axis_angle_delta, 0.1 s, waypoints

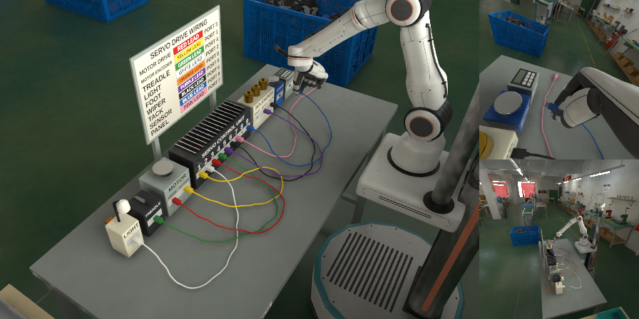R 578 -190 103, 25 -7 -97, -23 -97 1, 2, tips 21 49 176, 23 80 178, 9 65 89, -14 61 80, -31 59 72. Base. Camera -27 1218 1095, 40 -62 -67, -85 -53 -1

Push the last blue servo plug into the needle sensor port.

position: 1.2 1.9 -1.0; rotation: 0.09 -0.03 1.00 5.1; gripper: 0.0; thumb: 0.2 1.9 -0.6; index: 0.3 -2.0 -0.8; middle: 0.0 -0.1 0.0; ring: 0.0 0.0 0.0; little: 0.1 -0.1 0.0
base: 0.0 -0.1 0.0
